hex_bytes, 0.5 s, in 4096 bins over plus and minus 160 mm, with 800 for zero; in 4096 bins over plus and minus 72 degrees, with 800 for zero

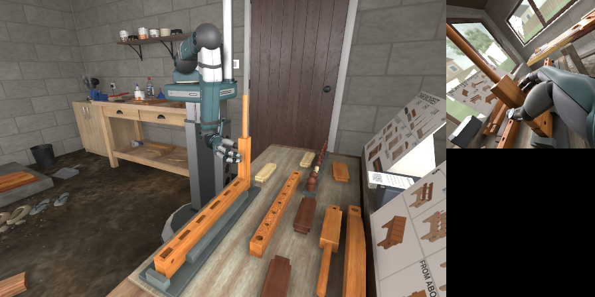R 58 265 670, 86 13 -49, -50 -1 -87, 52, tips 15 13 125, 21 80 126, 4 80 125. Base. Camera 1199, -1 34 94, 100 2 0

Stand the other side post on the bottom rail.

8CF7FA6257BC8057FE771800800800800800800800800800800800800
